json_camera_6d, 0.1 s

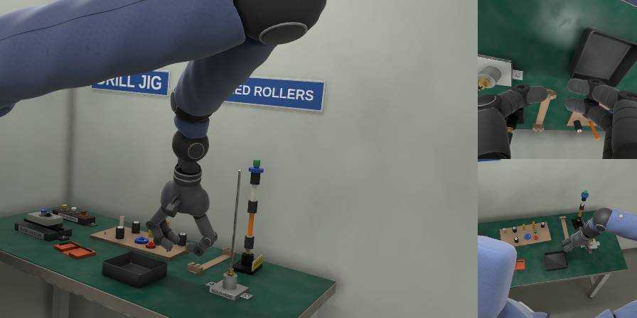R -135 207 1071, -13 91 40, -93 -26 28, 26, tips 0 -25 158, 15 24 161, -15 23 160. Camera 441, 9 -99 -13
{"arm": {"position": [-0.135, 0.207, 1.071], "rotation": [-0.356, 0.338, -0.871, -0.925, -0.257, 0.279], "gripper": 0.026, "thumb": [0.000, -0.025, 0.158], "index": [0.015, 0.024, 0.161], "middle": [-0.015, 0.023, 0.160]}}

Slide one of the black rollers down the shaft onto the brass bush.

{"arm": {"position": [-0.171, 0.199, 1.105], "rotation": [-0.279, 0.287, -0.917, -0.948, -0.236, 0.215], "gripper": 0.026, "thumb": [0.000, -0.025, 0.158], "index": [0.015, 0.024, 0.161], "middle": [-0.015, 0.023, 0.160]}}
